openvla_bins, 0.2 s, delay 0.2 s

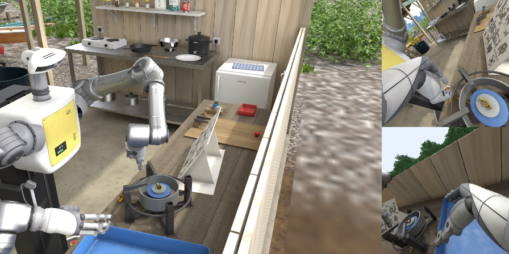R -304 265 973, 37 11 92, 89 23 -39, 104, tips 9 -10 133, 25 113 135, 7 113 135, -11 113 131. L -207 147 1267, -1 86 51, 37 48 -80, 10, tips 16 -33 134, 17 -69 135, 7 -49 72, -11 -46 65. Base. Camera 933, 3 -89 -45

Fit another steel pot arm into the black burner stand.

128 128 128 128 128 128 254 128 128 128 128 128 128 128 128 128 128 128 128 141 115 162 126 135 131 27 128 128 128 128 128 128 127 128 129 128 129 129 128 128 128
